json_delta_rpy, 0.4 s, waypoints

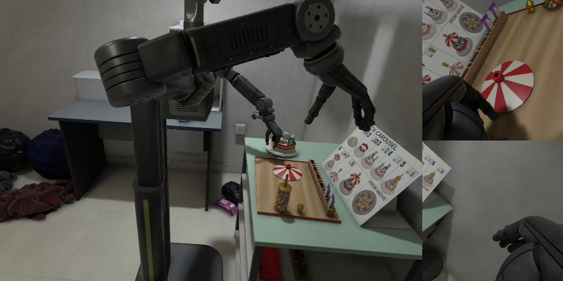R 370 -431 522, 0 0 -100, 100 0 0, 81, tips 13 -10 103, 18 89 104, 3 90 105, -11 90 102, -24 88 86. L 416 274 100, -9 -2 -100, -75 66 6, 14, tips 13 -21 105, 13 -58 105, 6 -37 62, -8 -34 55, -18 -33 50. Base. Camera 139 -934 720, -1 89 -45, 100 4 5

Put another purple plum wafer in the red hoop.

{"right": {"position": {"x": 0.7, "y": -0.5, "z": -0.6}, "rotation": {"roll": 0.1, "pitch": 0.0, "yaw": 0.0}}, "left": {"position": {"x": 85.2, "y": -138.5, "z": 26.5}, "rotation": {"roll": 1.0, "pitch": -1.7, "yaw": 17.2}, "grip": 0.31, "thumb": {"thumb_x": 0.1, "thumb_y": 6.6, "thumb_z": 0.0}, "index": {"index_x": 0.0, "index_y": -6.6, "index_z": 0.0}, "middle": {"middle_x": 0.0, "middle_y": 0.0, "middle_z": -0.7}, "ring": {"ring_x": 0.0, "ring_y": 0.0, "ring_z": 0.1}, "little": {"little_x": 0.2, "little_y": 0.0, "little_z": -0.1}}, "base": {"forward": 0.1, "left": 0.0, "turn_left": 0.0}}
